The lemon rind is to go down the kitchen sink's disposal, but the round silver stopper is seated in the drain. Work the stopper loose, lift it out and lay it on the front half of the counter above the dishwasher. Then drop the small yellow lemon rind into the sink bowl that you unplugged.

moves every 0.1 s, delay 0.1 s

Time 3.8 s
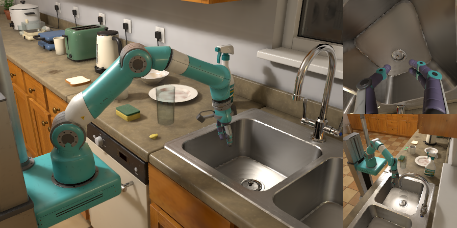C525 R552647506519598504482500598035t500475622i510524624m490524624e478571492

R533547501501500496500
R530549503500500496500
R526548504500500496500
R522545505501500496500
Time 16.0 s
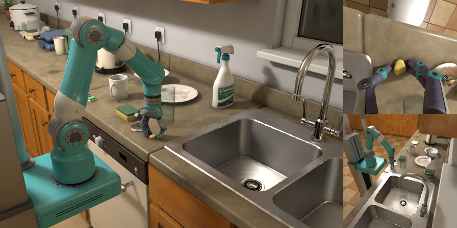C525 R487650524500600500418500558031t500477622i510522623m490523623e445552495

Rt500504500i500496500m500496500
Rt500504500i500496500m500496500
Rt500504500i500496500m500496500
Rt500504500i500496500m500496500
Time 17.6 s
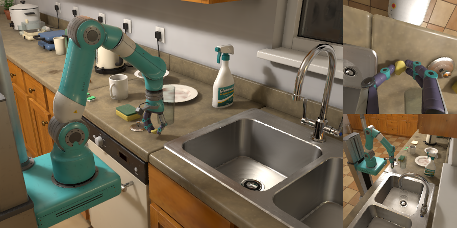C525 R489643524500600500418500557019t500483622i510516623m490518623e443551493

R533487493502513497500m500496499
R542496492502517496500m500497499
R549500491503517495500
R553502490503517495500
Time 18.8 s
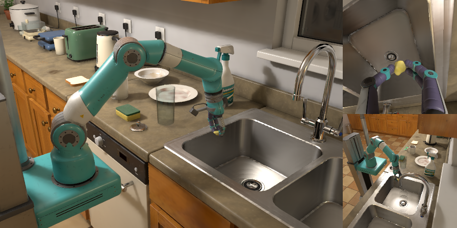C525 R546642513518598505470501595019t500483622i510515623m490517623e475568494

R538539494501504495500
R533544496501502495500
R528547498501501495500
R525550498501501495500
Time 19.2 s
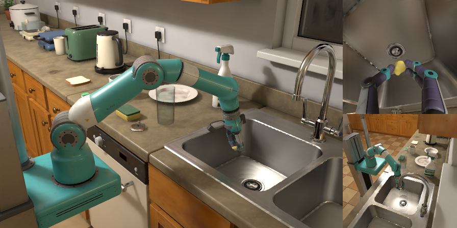C525 R562657511524597505478500598018t500483622i510515623m490517623e487583494

R523551499501501495500
R521547499501501496500
R518542499501501496500
R514532500
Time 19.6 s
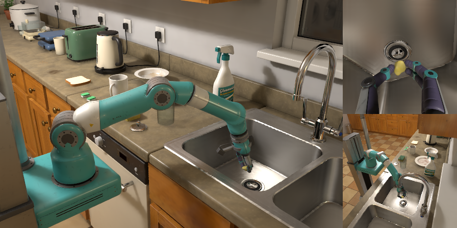C525 R572677510529596506480500598018t500483622i510515623m490517623e495600495

R510522500500500498500
R505511500
R501504500500500499500
hold
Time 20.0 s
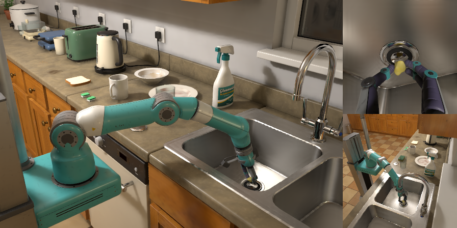C525 R576687510531595506481500598018t500483622i510515623m490517623e498611495

hold
Rt500503499i500498500m500497499
R501498500t500501500i500499500m500499500
R501497500t500499500i500501500m500501500
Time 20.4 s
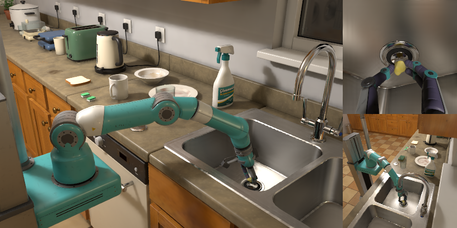C525 R576687510532595506481500598019t500483622i510516623m490517623e497610495

R500496500t500498500i500502500m500502500
R498492500t500497500i500504500m500504500
R496486499t500496500i500505500m500505500
R494476499t500488500i500513500m500512500
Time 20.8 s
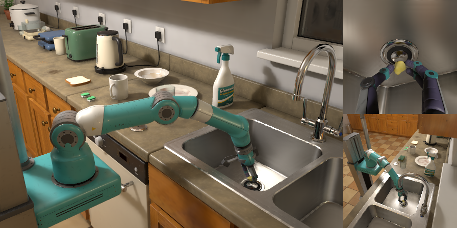C525 R576685510532595506481500598023t500481622i510517623m490519623e497609495

R492466498t500480500i500520500m500519500
R488458498t500480500i500520500m500519500
R484452497
R481450497
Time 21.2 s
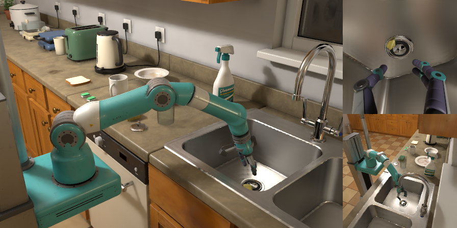C525 R573672509532594506481500598056t500464622i510534623m490535623e494596494

R480451496500500501500
R478453496499500504500
R476453496499500506500
R474454496499501507500
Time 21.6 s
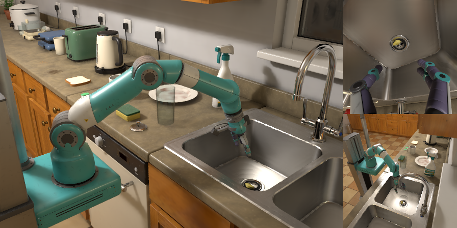C525 R563649507530595506481500598069t500458622i510541623m490541623e482576492

R472456495498501507500
R473461495498500507500
R475467495499500506500
R481475496499500505500
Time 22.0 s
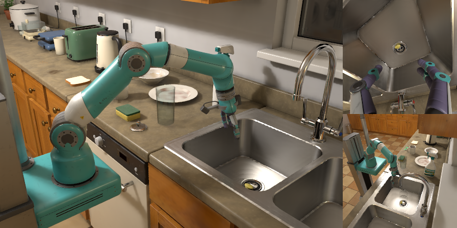C525 R551631505521598504481500598069t500458622i510541623m490541623e474567490

R487483497
R494491499500500502500
hold
hold
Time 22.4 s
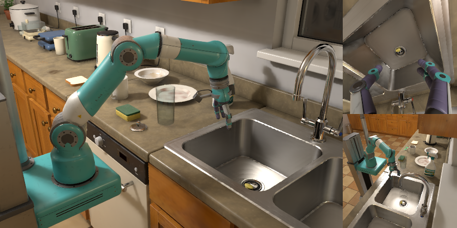C525 R546625504518598503481500598069t500458622i510541623m490541623e472565490

hold
hold
hold
hold
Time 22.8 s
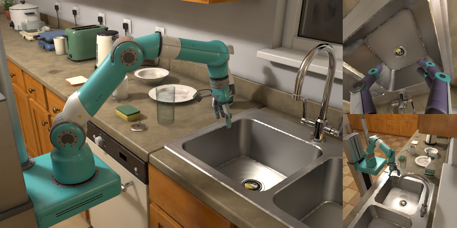C525 R547625504517598503481500598069t500458622i510541623m490541623e472565490

hold
hold
hold
hold
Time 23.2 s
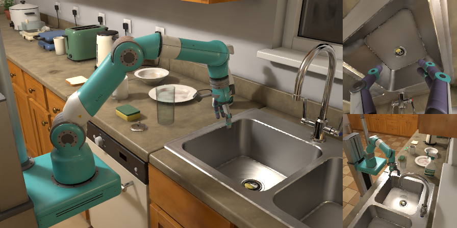C525 R547625504517598503481500598069t500458622i510541623m490541623e472565490

done
